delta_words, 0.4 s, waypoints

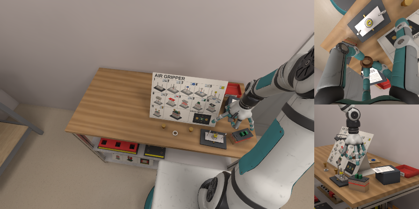R 404 717 394, 0 100 0, 22 0 97, 28, tips 0 -22 133, 97 -32 141, 13 18 133, -13 18 132, -97 -31 141. Base. Camera 867, 0 82 57, 100 0 0

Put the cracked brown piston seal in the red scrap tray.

R right 89 up 12 away 65 tipaway 1 cw 2 tipright 2 close 3t500502499i507498495m500498499r500499500l492497495 B500500500
